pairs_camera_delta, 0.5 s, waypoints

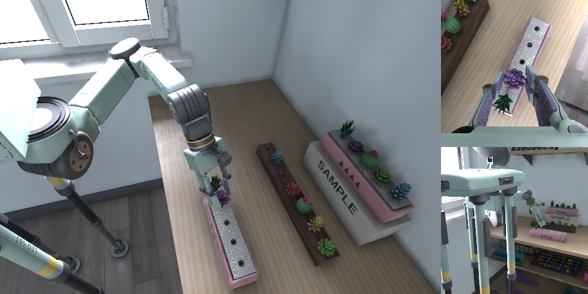R 1 120 613, 29 85 43, -74 48 -46, 42. Base. Camera 1423, 4 -66 -75

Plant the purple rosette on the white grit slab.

position x=-2 y=+21 z=+24 rotation rx=+0.0 ry=+0.0 rz=+0.0 grip=-3 | base forward=+0 left=+0 turn_left=+0.0
